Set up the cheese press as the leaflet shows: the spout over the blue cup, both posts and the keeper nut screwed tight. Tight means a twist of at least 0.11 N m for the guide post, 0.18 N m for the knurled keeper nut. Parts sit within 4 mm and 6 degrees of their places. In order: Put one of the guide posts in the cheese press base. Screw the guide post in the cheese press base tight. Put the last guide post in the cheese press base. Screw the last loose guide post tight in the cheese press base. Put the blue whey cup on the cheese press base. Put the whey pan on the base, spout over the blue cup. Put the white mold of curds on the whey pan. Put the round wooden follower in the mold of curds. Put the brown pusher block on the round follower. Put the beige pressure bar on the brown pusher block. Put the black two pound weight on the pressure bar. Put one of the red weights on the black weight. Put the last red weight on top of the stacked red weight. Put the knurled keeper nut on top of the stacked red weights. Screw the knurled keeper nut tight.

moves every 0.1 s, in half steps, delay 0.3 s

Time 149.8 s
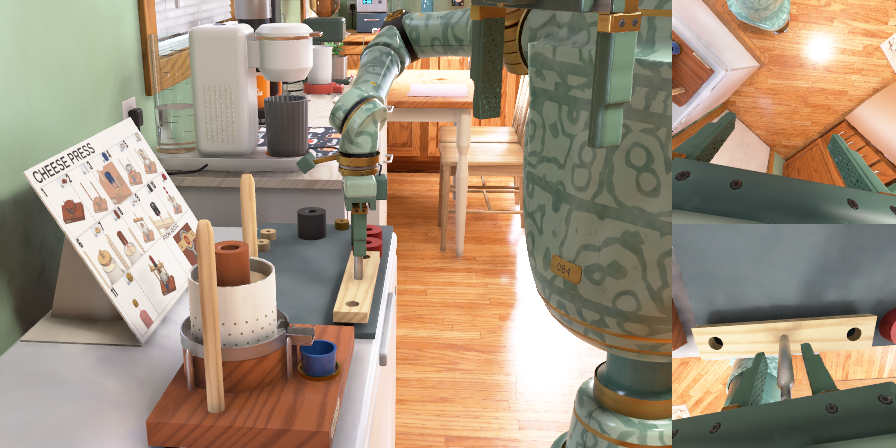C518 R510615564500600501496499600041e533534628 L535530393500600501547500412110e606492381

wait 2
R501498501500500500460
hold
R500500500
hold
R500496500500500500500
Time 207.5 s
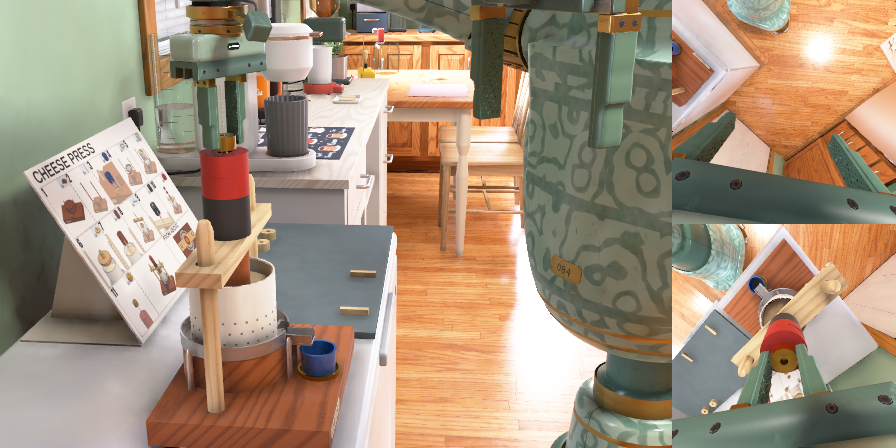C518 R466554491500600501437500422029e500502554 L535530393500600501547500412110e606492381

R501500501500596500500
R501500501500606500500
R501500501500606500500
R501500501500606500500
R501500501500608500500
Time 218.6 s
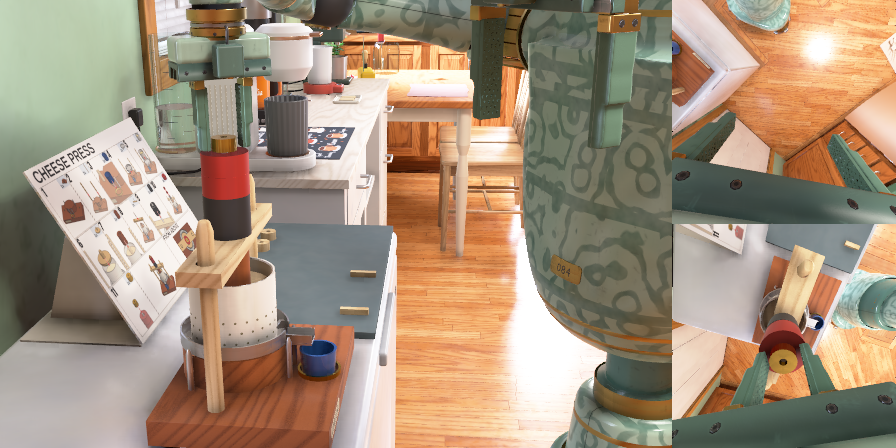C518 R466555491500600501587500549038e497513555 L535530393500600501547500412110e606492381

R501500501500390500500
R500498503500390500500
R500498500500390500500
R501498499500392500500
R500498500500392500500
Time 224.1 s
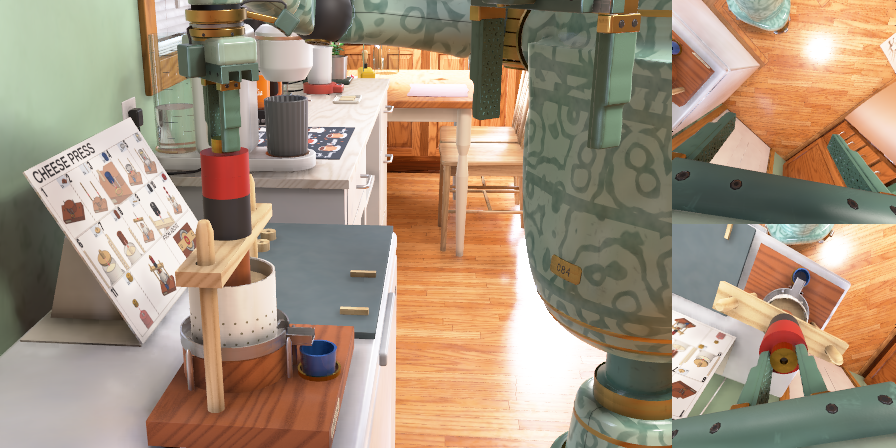C518 R466555491500600501552501415029e496518554 L535530393500600501547500412110e606492381

hold
R503498503
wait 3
R501498501500500500515
R501498501500500500509
hold
R501498501
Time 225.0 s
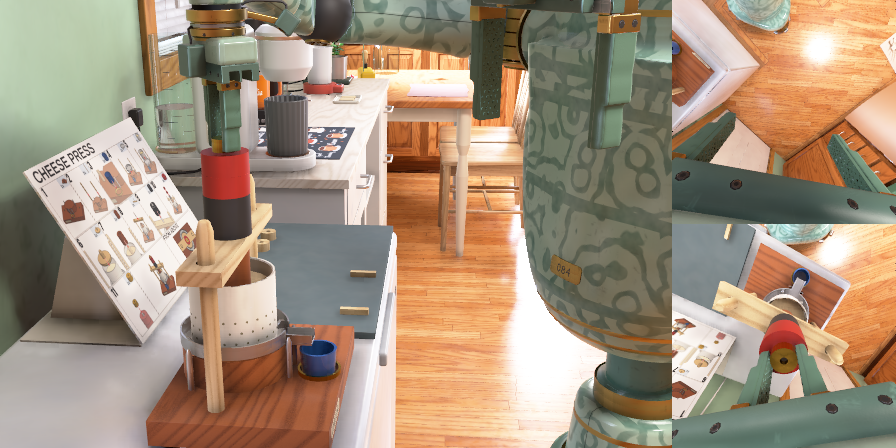C518 R466555491500600501552501415029e496518554 L535530393500600501547500412110e606492381

R501498501500476500500
R501498501500432500500
R503500500500398500500
R503498500500388500500
R501498499500388500500e503488503
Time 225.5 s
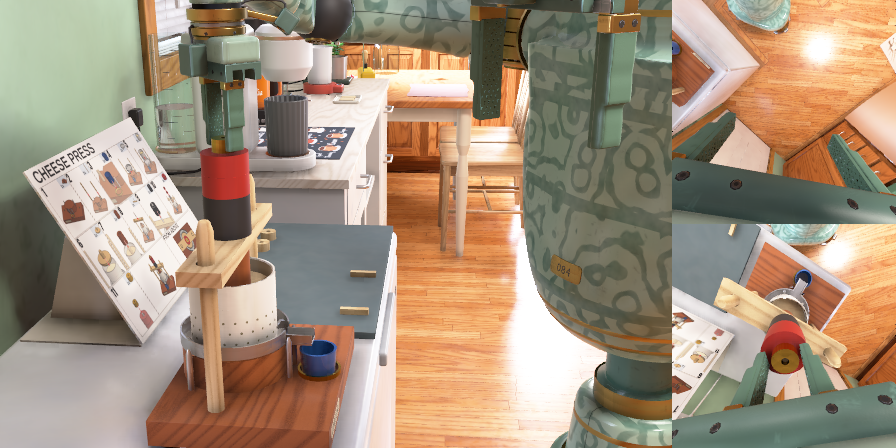C518 R466555491500600501563501422038e496518554 L535530393500600501547500412110e606492381

R500498500500388500500
R500500500500388500500
R501498501500388500500
R501498501500386500500
R501498501500386500500
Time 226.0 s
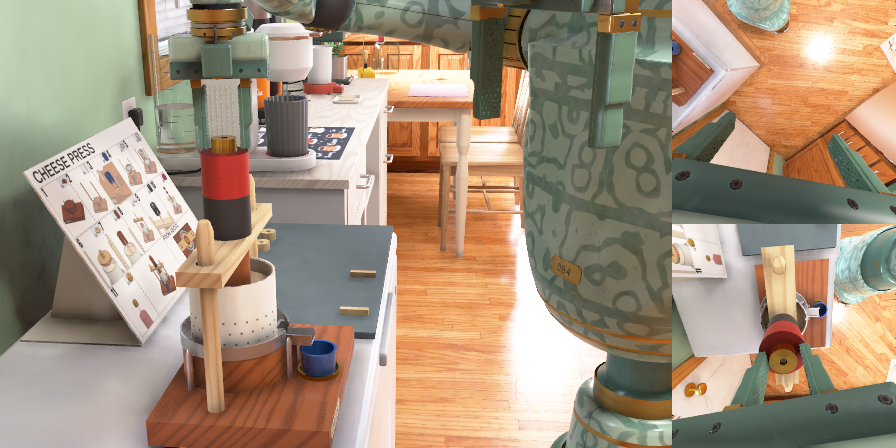C518 R467555491500600501599500512038e497514555 L535530393500600501547500412110e606492381

R500498500500388500500
R501500499500388500500
R501498499500388500500
R501498501500388500500
R501498501500388500500
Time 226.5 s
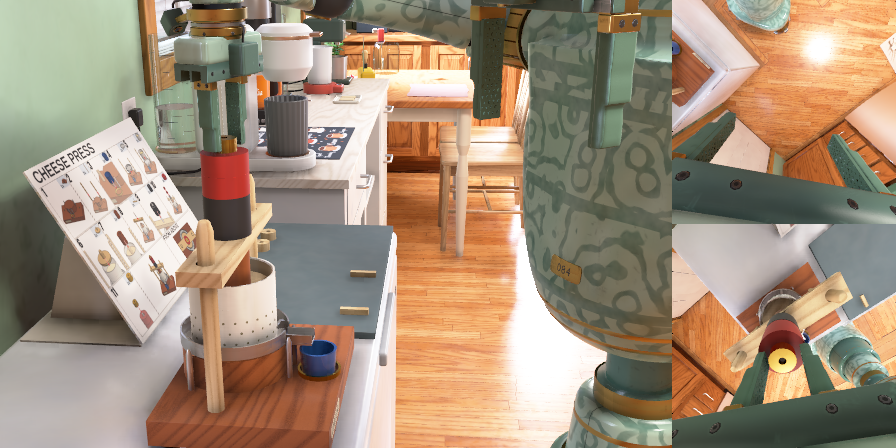C518 R466555491500600501541499591038e497509555 L535530393500600501547500412110e606492381

R501500501500388500500
R500500500500390500500
R500498500500388500500
R501498501500388500500e501494501
R501498501499388499500
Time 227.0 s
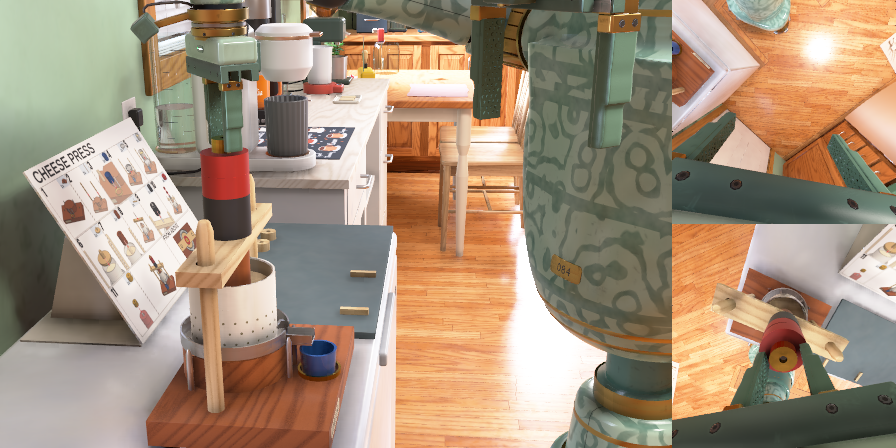C518 R467555491500600501443499582038e498506555 L535530393500600501547500412110e606492381

R501500501499388499500
R500498500500388500500
R500498500500388500500
R500498500500388500500
R501500501500388500500
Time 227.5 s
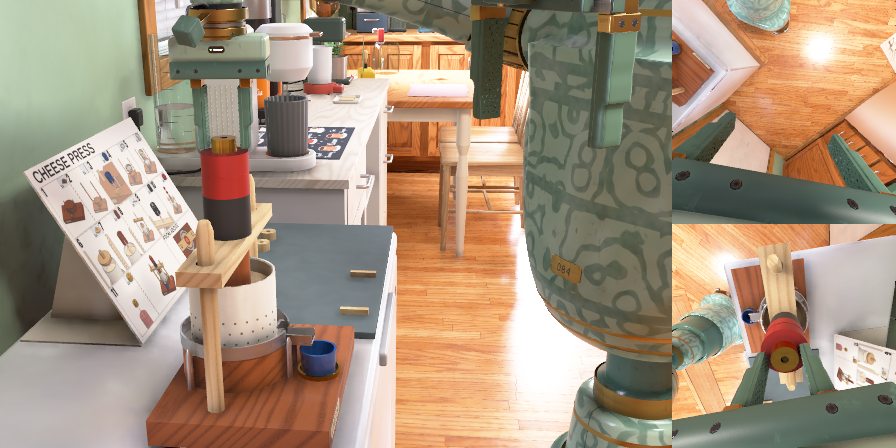C518 R467555491500600501400500494038e499504555 L535530393500600501547500412110e606492381

R501500501500388500500
R501498501500412500500
R501498499500456500500
hold
R501500501
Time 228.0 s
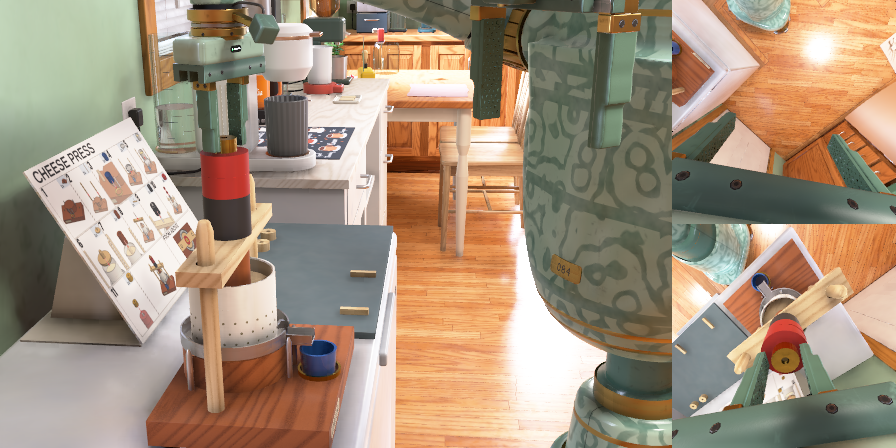C518 R466555491500600501452500412038e500501555 L535530393500600501547500412110e606492381

hold
R501498501500500500500
hold
hold
hold
R500500500
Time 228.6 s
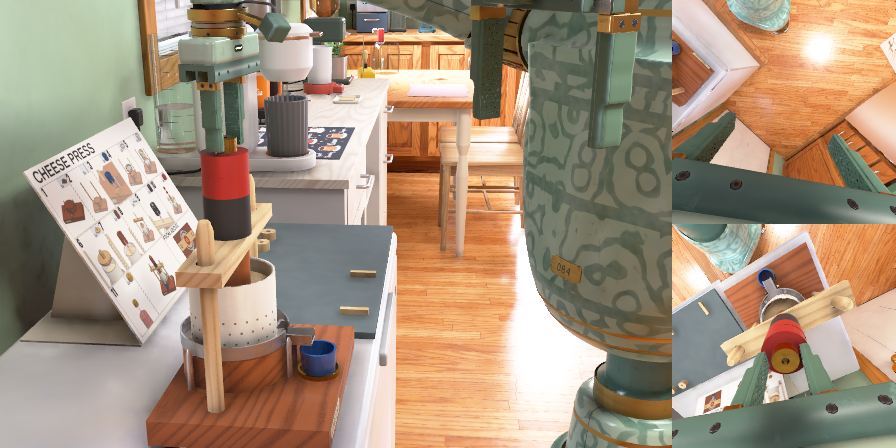C518 R467555491500600501462501407038e500501555 L535530393500600501547500412110e606492381

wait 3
R500500500500500500462
hold
R501502501
hold
R501502501500524500500
R501502501500566500500
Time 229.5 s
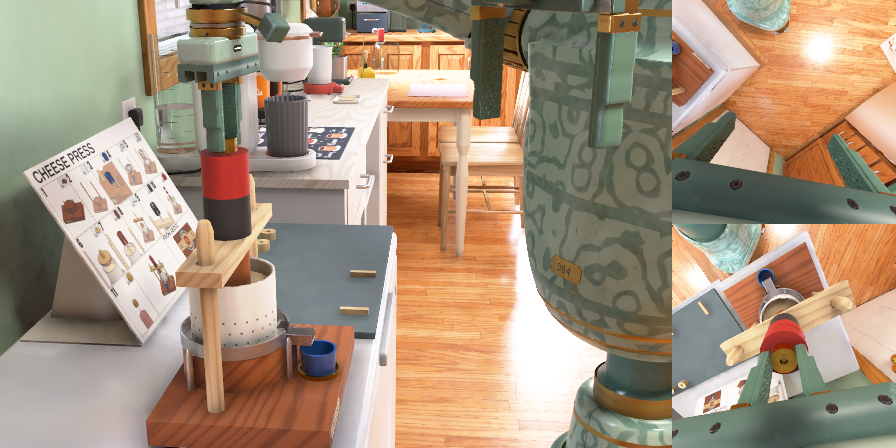C518 R466555491500600501462501407029e500501555 L535530393500600501547500412110e606492381

R501502501500596500500
R501502501500608500500
R501502501500610500500e494514500
R501502501500610500500
R501502501500608500500
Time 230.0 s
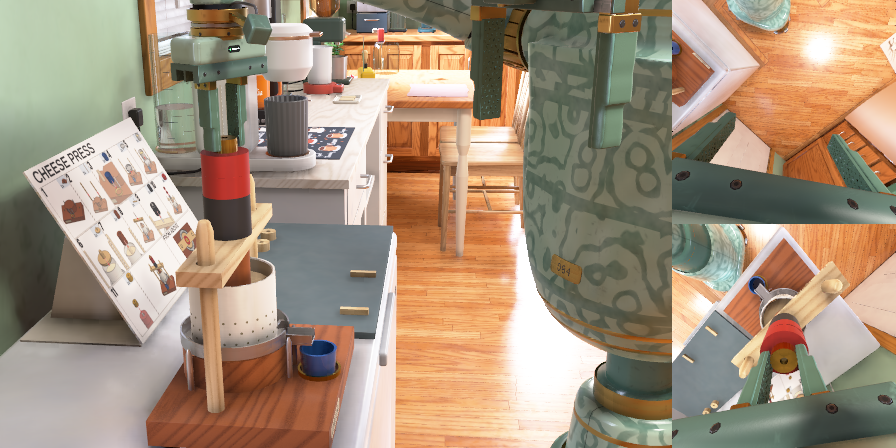C518 R466555491500600501429500430029e500501555 L535530393500600501547500412110e606492381

R501502501500608500500
R501502501500610500500
R501502501500610500500
R501502501500610500500
R501502501500610500500
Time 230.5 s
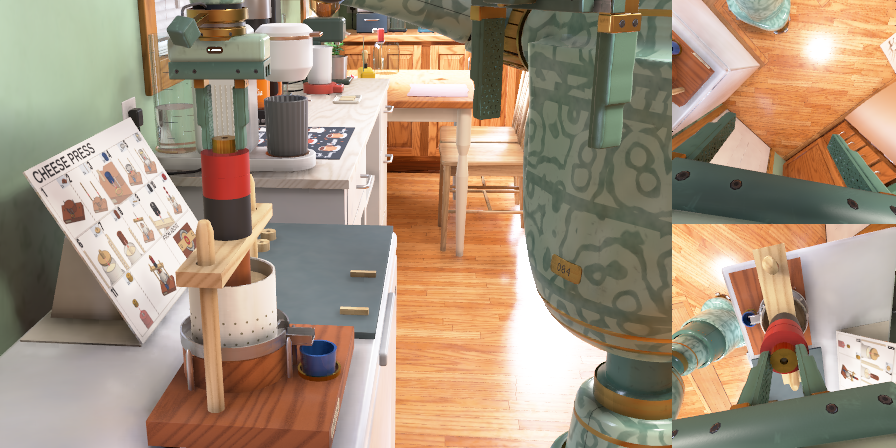C518 R466555491500600501402500520029e499504555 L535530393500600501547500412110e606492381

R501502501500610500500
R501502501500610500500
R501502501500608500500e496516501
R501502501500608500500
R501502501500608500500
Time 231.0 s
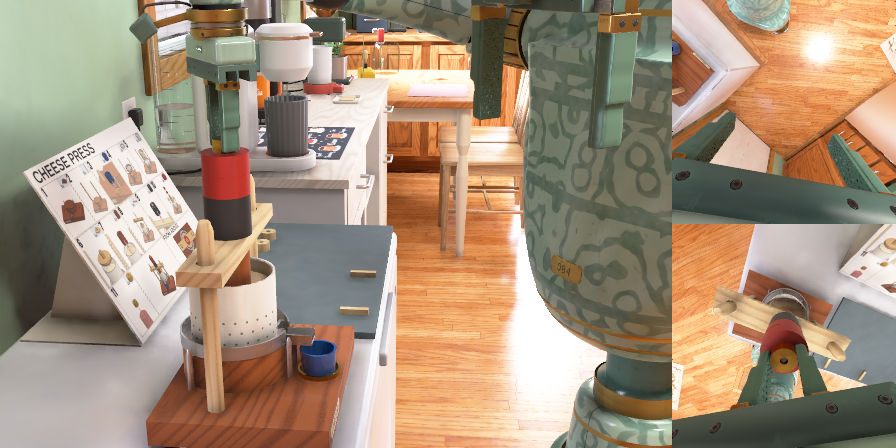C518 R466555491500600501463499593029e498506555 L535530393500600501547500412110e606492381

R501502501500610500500
R501502501500610500500
R501502501500610500500
R500502500500608500500e496524496
R500502500500610500500
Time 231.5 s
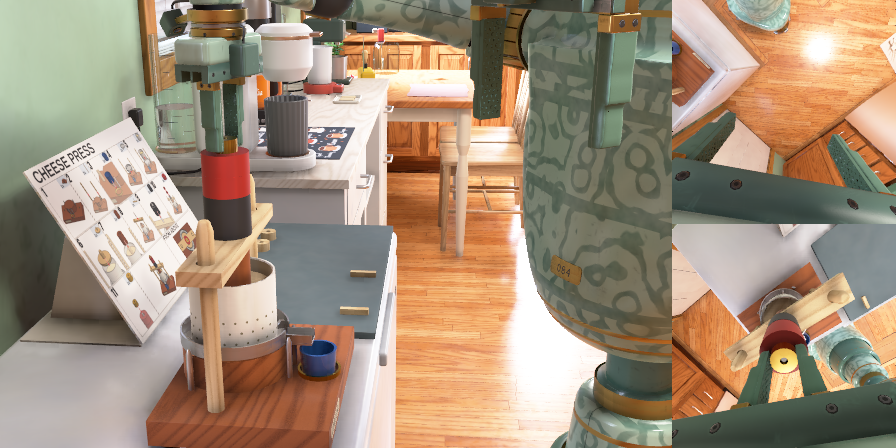C518 R466555491499600501557500582029e497510555 L535530393500600501547500412110e606492381

R501502501499610499500
R501500501499612499500
R501500501500612500500
R500500500500610500500
R500500500500586500500
